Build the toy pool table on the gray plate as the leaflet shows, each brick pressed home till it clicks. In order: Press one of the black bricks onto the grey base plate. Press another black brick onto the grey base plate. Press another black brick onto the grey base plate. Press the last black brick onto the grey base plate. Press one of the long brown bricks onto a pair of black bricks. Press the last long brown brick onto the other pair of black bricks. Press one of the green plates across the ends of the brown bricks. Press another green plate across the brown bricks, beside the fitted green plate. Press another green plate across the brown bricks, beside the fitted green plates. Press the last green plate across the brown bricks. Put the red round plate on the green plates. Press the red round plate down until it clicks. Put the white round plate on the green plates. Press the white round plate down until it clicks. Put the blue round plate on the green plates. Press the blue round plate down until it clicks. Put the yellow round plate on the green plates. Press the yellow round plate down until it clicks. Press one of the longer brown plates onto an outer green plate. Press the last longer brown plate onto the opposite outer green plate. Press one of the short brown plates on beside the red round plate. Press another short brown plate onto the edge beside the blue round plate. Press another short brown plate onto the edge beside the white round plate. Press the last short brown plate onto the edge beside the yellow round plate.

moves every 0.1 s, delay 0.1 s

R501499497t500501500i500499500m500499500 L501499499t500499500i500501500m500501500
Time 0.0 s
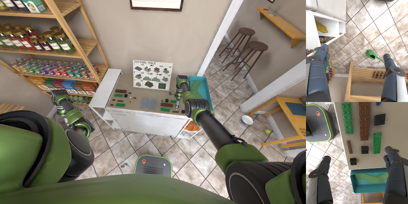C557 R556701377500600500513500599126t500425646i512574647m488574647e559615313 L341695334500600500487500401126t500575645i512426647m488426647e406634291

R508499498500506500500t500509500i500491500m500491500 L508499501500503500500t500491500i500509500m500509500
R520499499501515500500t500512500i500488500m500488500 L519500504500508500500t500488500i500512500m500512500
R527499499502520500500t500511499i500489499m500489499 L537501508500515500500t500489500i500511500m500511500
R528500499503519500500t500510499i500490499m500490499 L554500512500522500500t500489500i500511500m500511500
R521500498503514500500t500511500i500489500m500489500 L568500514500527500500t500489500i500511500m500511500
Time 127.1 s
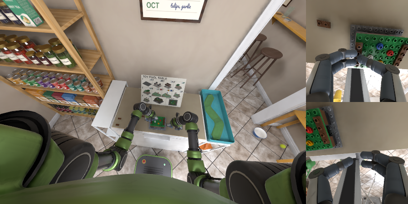C557 R545709319500600500599500487016t500483629i512516631m488516631e558656230 L497717339505600499599495491000t500509630i512492631m488492631e451655259

L500499499500501500500
L501498500500502500500
L501500500
L500503500
L500507499
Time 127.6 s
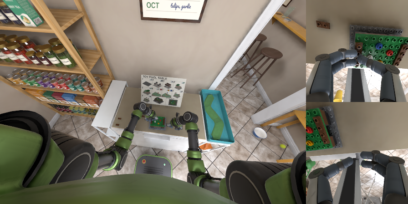C557 R545709319500600500599500487016t500483629i512516631m488516631e558656230 L498717339505600499599495489000t500509630i512492631m488492631e451655259

L500509499
L499512499i500506497m500504498
L499514499t500491494m500504499
L499513499500500500500t500490493i500507497m500506498
Li500509496m500508496
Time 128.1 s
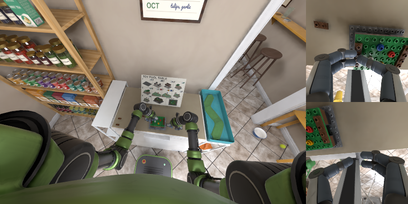C557 R545709319500600500599500487016t500483629i512516631m488516631e558656231 L498719340506600500599494489000t500508628i512491630m488491630e452655261

L499511499
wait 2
L499505499t500495498i500505499m500504499
L499500499t500500501i500501500m500501500
L499499499t500501500i500499500m500498500
L500498500500501500500t500503500i500497500m500497500
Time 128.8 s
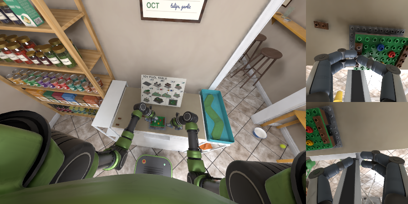C557 R545709319500600500599500487016t500483629i512516631m488516631e558656231 L498719340506600500599495489000t500509628i512491630m488492630e451655260

L500494503500507500500t500505500i500495500m500495500
L500489508501516500500t500506501i500494501m500495501
L500489516505531500500t500505501m500496500
L501492524509544499500t500504501i500497500m500496500
L501495529516553498500i500498500m500497500
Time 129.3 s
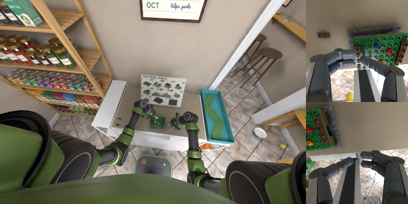C557 R545709319500600500599500487016t500483629i512516631m488516631e558656230 L498716343505600502594495467013t500515628i512485630m488486630e453655264

L500497531522558498500m500498501
L500498530524560501500t500501501
L500498529523562505500
L499498527520563510500
L499498526516563514500
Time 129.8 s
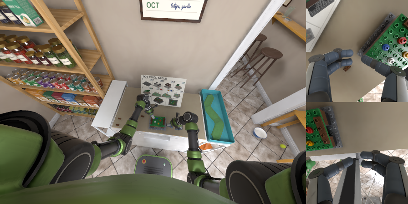C557 R545709318500600500599500487016t500483629i512516631m488516631e558656230 L498716356514596524537517409017t500518629i512484630m488483631e457652276

L498499524513563517500
L496499521511563519500
L494500517508563520500
L493500513506563520500
L491500509502563520500
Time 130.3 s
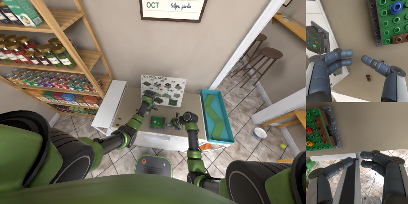C557 R545709318500600500599500487016t500483629i512516631m488516631e557656230 L496716366515595527446531422017t500518630i512484630m488483631e463648285

L489500505498563520500
L487501502494563519500
L486502499491563518500
L485503495490563515500
L483504491491564512500
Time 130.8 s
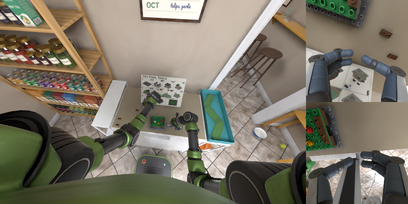C557 R545709318500600500599500487016t500483629i512516631m488516631e557656230 L491716368507599510400508498017t500518630i512484630m488483631e467646286

L481504487494565508500
L479504484497566505500
L478506481499566503500
L477507480501565501500
L478508480502561501500
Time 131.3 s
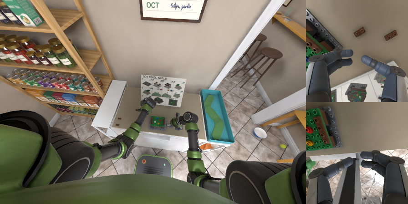C557 R545709318500600500599500487016t500483629i512516631m488516631e557656230 L484719362501600499440502580017t500518630i512484630m488483631e459652273

L480509482502555500500
L484510485502544500500
L488510489501534500500
L492511492501522500500
L495512495501513500500
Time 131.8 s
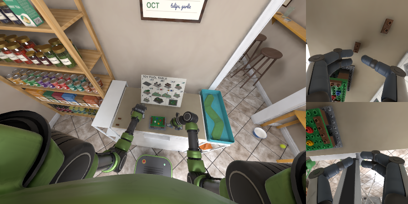C557 R545709319500600500599500487016t500483629i512516631m488516631e558656230 L477723356500600499504501600017t500518630i512484630m488483631e451656257

hold
L499505498
L499501499500501500500
L500500499
hold
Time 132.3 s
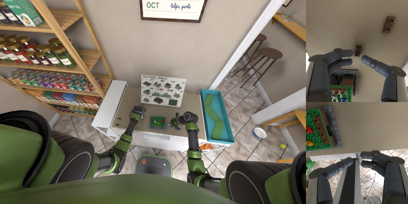C557 R545709319500600500599500487016t500483629i512516631m488516631e558656230 L476726355500600500512500599017t500518630i512484630m488483631e450656256

hold
L499504499500501500500
L499508499500502501500
L498511499
L499512499500502500500t500496500i500504500m500504500
L500510499t500495500i500505500m500505500
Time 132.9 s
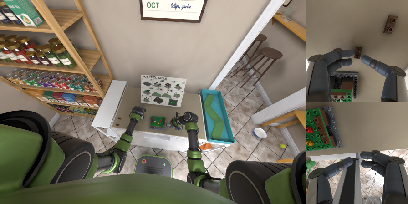C557 R545709319500600500599500487016t500483629i512516631m488516631e558656230 L476729355500600500514500599017t500518630i512484630m488483631e450656256

L500507499t500495500m500505500
Lt500495500i500505500m500505500
Lt500495500i500505500m500505500
Lt500495500i500505500m500505500
Lt500495500i500505500m500505500
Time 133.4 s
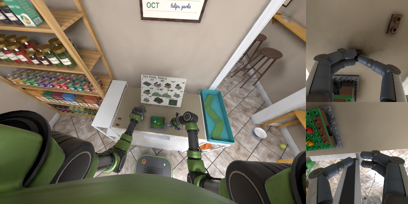C557 R545709319500600500599500487016t500483629i512516631m488516631e558656230 L476731355500600500515500599001t500510630i512491630m488491631e450656257

Lt500498499i500501499m500501499
Lt500495496i500504497m500504497
Lt500491493i500507495m500507495
Lt500490492m500507495
R505498498 L501493499t500490493i500508496m500508496
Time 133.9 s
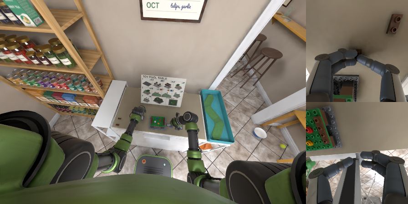C557 R545709319500600500599500487016t500483629i512516631m488516631e558656230 L476731355500600500515500599000t500509630i512492631m488492631e450656257

R515494497 L503482499
R528492495 L512470497501499500500t500493495i500506497m500505497
R539494494 L528463494501498500500
R541499493 L546462490501497500500
R535505494 L561467487501497500500
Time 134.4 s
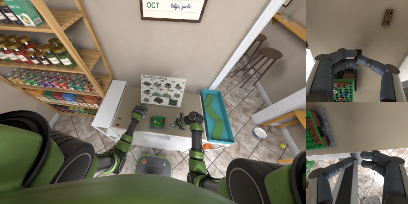C557 R554707317500600500599500487016t500483629i512516631m488516631e557656230 L481722354500600501514499599000t500509630i512492631m488492631e450656255

R524507496 L570476486501496500500
L572485485501496500500
L568492486t500492495m500506497
L559498487500497499500m500505497
L546502490
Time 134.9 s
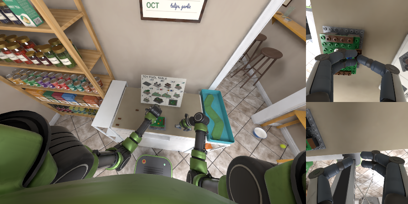C557 R562709316500600500599500487016t500483629i512516631m488516631e556656231 L509714349499600502509498600000t500509630i512492631m488492631e455655260

L533506492500498499500
L520508495
L510508497
L503507499
L500504499
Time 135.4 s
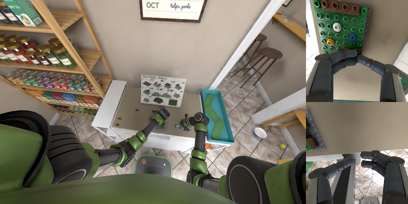C557 R562709316500600500599500487016t500483629i512516631m488516631e556656231 L521716347500600502507498600000t500509630i512492631m488492631e461654264

hold
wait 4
L498499499
hold
hold
hold
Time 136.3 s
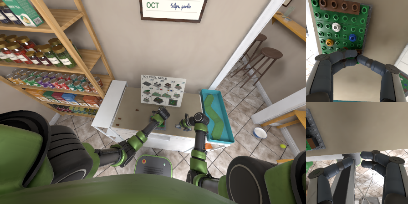C557 R562709316500600500599500487016t500483629i512516631m488516631e556656231 L520717346500600502507498600000t500509630i512492631m488492631e461654264

L499498499500502500500
L499498499500505500500
L499499500
L499502499
L499506499
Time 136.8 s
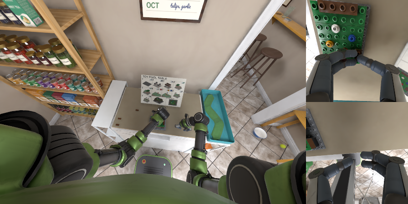C557 R562709316500600500599500487016t500483629i512516631m488516631e556656231 L520717347500600502511498599000t500509630i512492631m488492631e461654264

L499509499
L499509499i500507496
Lt500492495i500508496m500507497
Lt500491495i500509495
L499508498m500508497
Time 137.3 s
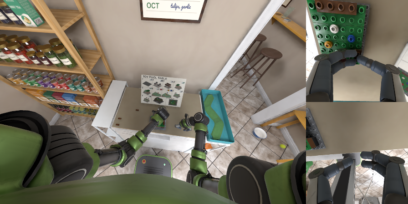C557 R562709317500600500599500487016t500483629i512516631m488516631e557656232 L521718348501600503511497599000t500508628i512491630m488492630e461654265

Lt500490495i500509496m500509496
hold
L499505498
L499501498
L500498498
L500497498
hold
Lt500491494i500507496m500507496
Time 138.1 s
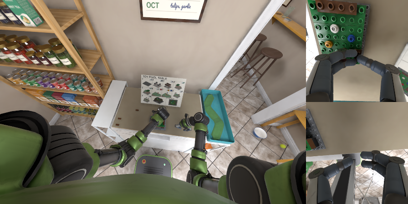C557 R562709317500600500599500487016t500483629i512516631m488516631e556656231 L520717347500600502511498599000t500508629i512492631m488492631e461654264

L499500499t500493495i500506497m500506497
hold
Lt500492495
hold
hold
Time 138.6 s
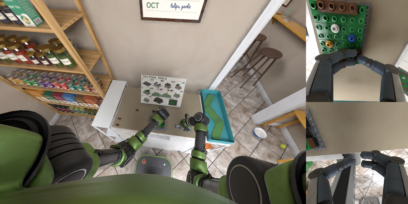C557 R562709316500600500599500487016t500483629i512516631m488516631e556656231 L520717347500600502511498599000t500508629i512492631m488492631e461654264

L500499500500501500500
L500498500
L500499500
L500500500
hold
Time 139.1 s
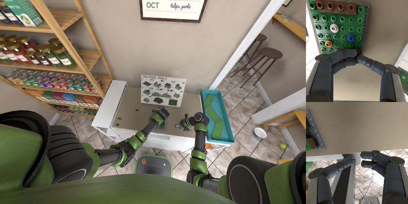C557 R562709316500600500599500487016t500483629i512516631m488516631e556656231 L521717347500600502512498599000t500508629i512492631m488492631e461654264

hold
L499500499
hold
L499500499
hold
L499499499
L499498499
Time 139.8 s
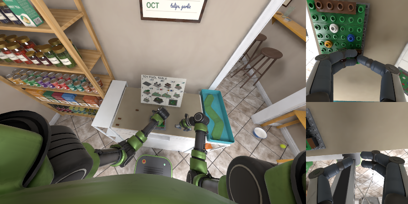C557 R562709316500600500599500487016t500483629i512516631m488516631e556656231 L521718347500600502512498599000t500508629i512492631m488492631e461654264

hold
L499499499
L499500499501501500500
hold
hold
L500500499500500500500
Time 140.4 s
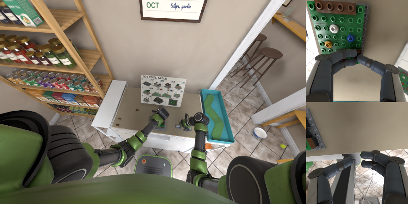C557 R562709316500600500599500487016t500483629i512516631m488516631e556656231 L521717347500600502513498599000t500508629i512492631m488492631e461654264

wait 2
L499498499
L500497499500499500500
L500499499
L500502499
L499506499
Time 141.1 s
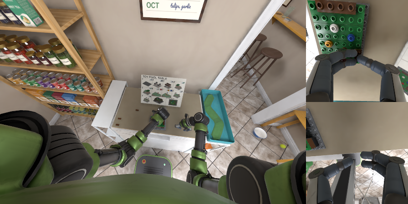C557 R562709316500600500599500487016t500483629i512516631m488516631e556656231 L521717347500600502512498599000t500508629i512492631m488492631e461654264

L499509499
Lt500491494
L499506499t500490493i500507496m500506496
L499506499t500490493i500508496m500508496
Li500508495
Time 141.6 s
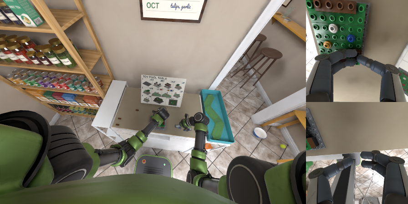C557 R562709317500600500599500487016t500483629i512516631m488516631e556656232 L521719347500600503512497599000t500508629i512491631m488492631e461654265

Lt500490493
hold
L499504498t500495497i500504498m500504498
R500499499 L499502498t500500501i500500501m500501500
R500498499 L499500499t500502500i500498500m500499500
Lt500503500i500497500m500497500
R499497499 L495496501500499500500t500505500i500495500m500495500
L488490504500498500500t500508500i500492500m500493500
